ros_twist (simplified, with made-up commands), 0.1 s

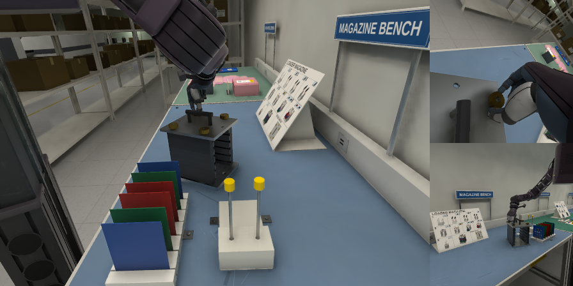R 380 2 181, 0 0 -100, 6 100 0, 17, tips 13 18 104, 13 60 105, 5 36 62, -8 34 55, -18 33 50. Base. Camera 78 -677 415, 43 80 -43, 87 -49 -6

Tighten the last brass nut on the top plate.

twist: {linear: {x: 0.000, y: 0.000, z: 0.000}, angular: {x: 0.00, y: 0.00, z: 0.00}}
gripper: {position: 0.011}
thumb: {thumb_x: 0.001, thumb_y: 0.021, thumb_z: 0.000}
index: {index_x: 0.001, index_y: -0.024, index_z: 0.001}
middle: {middle_x: 0.000, middle_y: 0.000, middle_z: 0.000}
ring: {ring_x: 0.000, ring_y: 0.000, ring_z: 0.000}
little: {little_x: 0.000, little_y: 0.000, little_z: 0.000}
cmd_vel: {linear: {x: 0.000, y: 0.000}, angular: {z: 0.00}}
